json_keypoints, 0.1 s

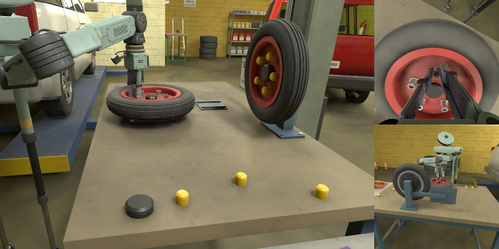R 601 117 100, 0 0 -100, -69 73 0, 17. Base. Camera 914 -836 357, -12 93 -35, 99 14 3
{"arm": {"points": [600.3, 116.6, 220.4, 613.3, 103.7, 100.4, 587.9, 130.3, 100.4]}, "base": [0.0, 0.0, 0.000]}

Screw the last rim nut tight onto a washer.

{"arm": {"points": [600.4, 116.5, 220.4, 610.9, 106.1, 100.4, 590.3, 127.9, 100.4]}, "base": [0.1, 0.2, 0.000]}
